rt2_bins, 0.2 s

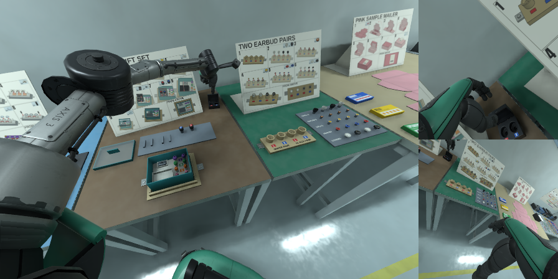R 302 -422 235, 0 0 -100, 98 21 0, 96, tips 15 -12 123, 21 106 124, 4 106 125, -13 107 122, -28 104 102. L 793 284 90, 22 10 -97, -88 -42 -24, 40, tips 15 -19 124, 24 -74 125, 6 -75 125, -10 -40 66, -21 -39 59. Base. Camera 171 32 422, 62 30 -72, 36 -93 -8

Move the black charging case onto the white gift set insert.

0 128 128 128 128 128 128 0 128 128 128 128 128 128 128 128 128 128 128 128 128 128 128 129 128 116 128 128 128 149 128 128 128 128 128 128 128 128 128 128 128 128 128 128 128 128 128 128
